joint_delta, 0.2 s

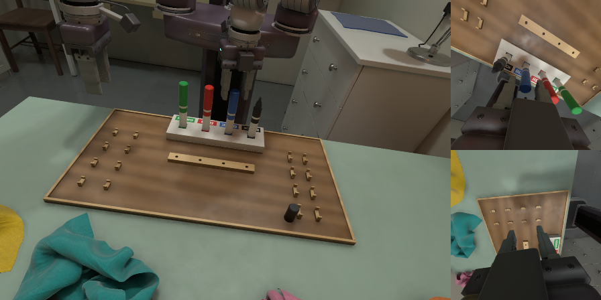R joints 7 24 23 89 -1 43 76, 478 -242 190, 1 -1 -100, -99 -13 0, 45. L joints -25 13 32 104 0 30 44, 373 45 161, 0 0 -100, 33 -94 0, 42. Torso joints 717. Base. Camera 941 51 465, -75 -1 -66, -12 99 12

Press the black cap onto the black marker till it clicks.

R500500500501500500500500 L505486486500500528533504 B500500500
